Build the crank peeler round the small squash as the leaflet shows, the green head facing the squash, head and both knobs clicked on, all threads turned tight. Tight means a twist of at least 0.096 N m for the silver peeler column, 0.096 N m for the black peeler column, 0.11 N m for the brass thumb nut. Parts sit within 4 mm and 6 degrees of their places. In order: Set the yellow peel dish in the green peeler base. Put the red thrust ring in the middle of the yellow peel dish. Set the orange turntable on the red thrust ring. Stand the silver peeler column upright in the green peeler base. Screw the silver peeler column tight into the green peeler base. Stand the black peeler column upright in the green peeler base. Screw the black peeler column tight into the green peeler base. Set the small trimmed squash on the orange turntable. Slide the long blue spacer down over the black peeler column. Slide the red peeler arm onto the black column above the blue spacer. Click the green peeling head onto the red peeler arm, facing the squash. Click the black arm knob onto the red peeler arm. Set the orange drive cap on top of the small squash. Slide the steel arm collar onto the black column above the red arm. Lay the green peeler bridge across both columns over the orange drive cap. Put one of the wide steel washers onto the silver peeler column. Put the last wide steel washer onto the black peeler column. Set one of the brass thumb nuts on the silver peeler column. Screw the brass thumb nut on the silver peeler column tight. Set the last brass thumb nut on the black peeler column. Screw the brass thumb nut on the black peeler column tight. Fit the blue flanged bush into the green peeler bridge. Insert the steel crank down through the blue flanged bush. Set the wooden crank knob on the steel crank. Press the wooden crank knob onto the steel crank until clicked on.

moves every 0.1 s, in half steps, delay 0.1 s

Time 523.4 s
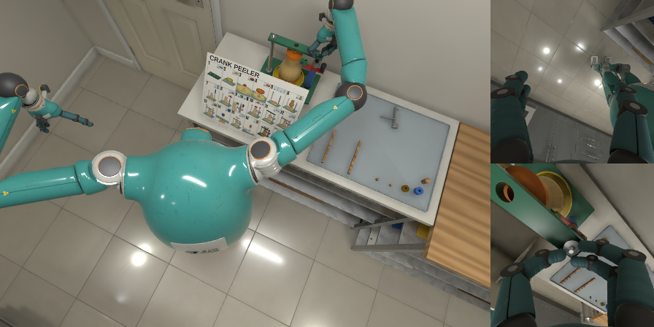C573 R571725433500600500593500536010t500483630i512516632m488504629e578685361 L341716349500600500599500510126t500575645i512426647m488426647e322678280

R500506500
R500506500
R500506500
R500500500
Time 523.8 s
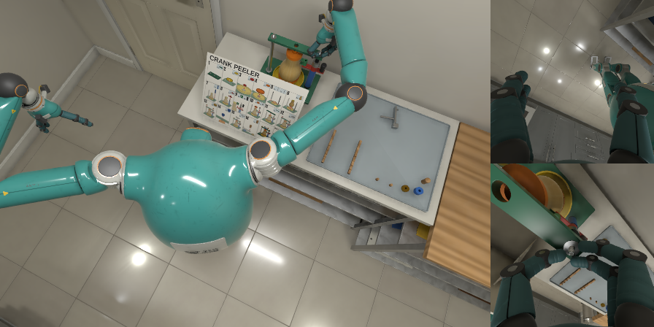C573 R571726433500600500593500536010t500483630i512516631m488504629e578685361 L341716349500600500599500510126t500575645i512426647m488426647e322678280

hold
hold
hold
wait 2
Rt500502499i500496499
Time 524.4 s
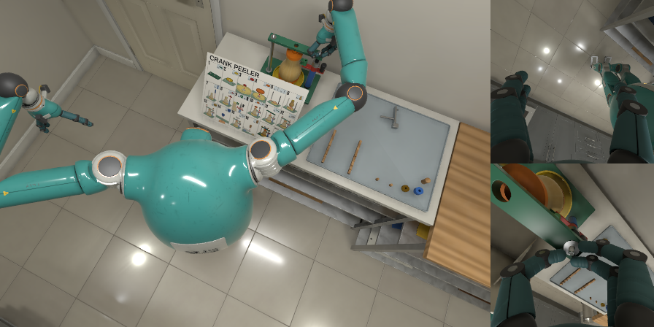C573 R571726433500600500593500536010t500483630i512516631m488504629e578685361 L341716349500600500599500510126t500575645i512426647m488426647e322678280

Rt500501500i500499500
Rt500499500i500501500m500502500
Rt500497500i500503500m500503500
Rt500495500i500505500m500505500
Rt500493500i500508500m500511501
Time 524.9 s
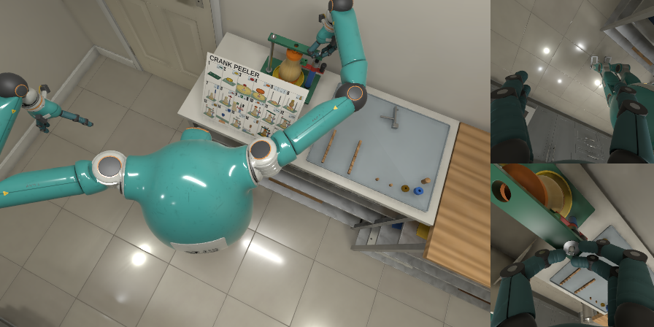C573 R571726433500600500593500536012t500482630i512517631m488506629e578685361 L341716349500600500599500510126t500575645i512426647m488426647e322678280

Rt500489500i500511500m500518501
Rt500489500
Rt500493500
Rt500494501i500499500
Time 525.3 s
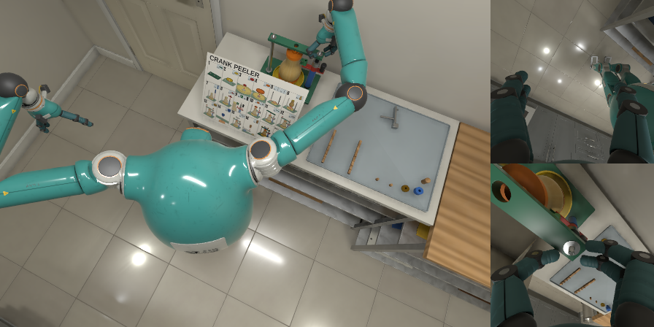C573 R571726433500600500593500536035t500472630i512526631m488521630e578685361 L341716349500600500599500510126t500575645i512426647m488426647e322678280

Rt500499500
Rt500501500
Rt500503500
hold
Rt500503499
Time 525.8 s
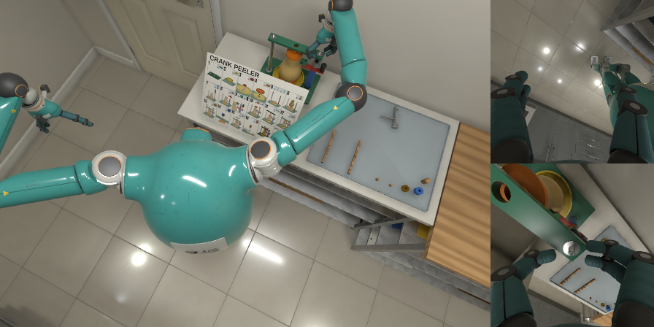C573 R571726433500600500593500536038t500470630i512526631m488525630e578685361 L341716349500600500599500510126t500575645i512426647m488426647e322678280

Rt500504499i500498499m500498500
Rt500503500i500499500m500501501
Ri500501500m500501500
R500492500i500501500m500501500
R500476500
